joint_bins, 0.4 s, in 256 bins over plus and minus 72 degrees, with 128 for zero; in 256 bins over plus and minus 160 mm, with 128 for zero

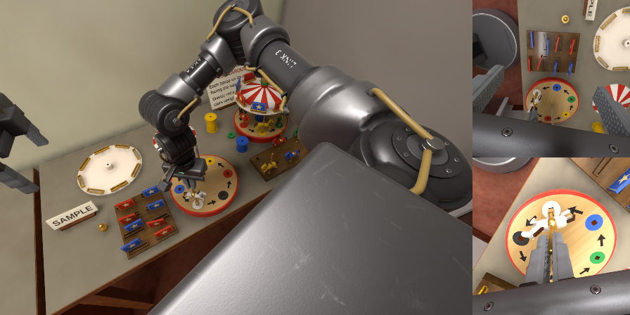R joints 94 25 -118 117 -65 -8 -127, 435 -186 179, 0 0 -100, 81 58 0, 5. L joints 124 2 -119 84 -66 36 -123, 551 55 423, 0 0 -100, 91 -41 0, 110. Torso joints 869. Base. Camera 103 -52 757, 43 -43 -80, -71 -71 0

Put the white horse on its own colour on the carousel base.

127 128 128 127 129 127 126 0 128 128 128 128 128 128 128 255 128 128 128 128
